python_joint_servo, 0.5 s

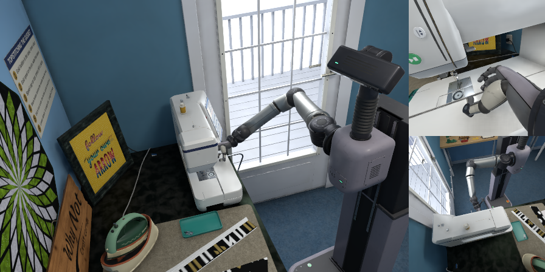R joints 75 108 72 97 29 -18 -55, 420 -470 124, 61 62 -49, 71 -70 0, 25, tips 13 13 91, 13 65 92, 5 36 62, -8 34 55. Torso joints 729. Base. Camera 837 703 1127, -26 -78 -57, -92 37 -10
arm.servo_j([1.300, 1.893, 1.257, 1.693, 0.514, -0.316, -0.961])
arm.gripper.move(0.025)
arm.move_thumb(0.013, 0.013, 0.091)
arm.move_index(0.013, 0.065, 0.092)
arm.move_middle(0.005, 0.036, 0.062)
arm.move_ring(-0.008, 0.034, 0.055)
torso.move(0.729)
base.move(0.000, 0.000, 0.000)

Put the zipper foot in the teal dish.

arm.servo_j([1.905, 2.008, 0.910, 2.097, 0.341, 0.694, -0.892])
arm.gripper.move(0.009)
arm.move_thumb(0.014, 0.022, 0.091)
arm.move_index(0.014, 0.054, 0.091)
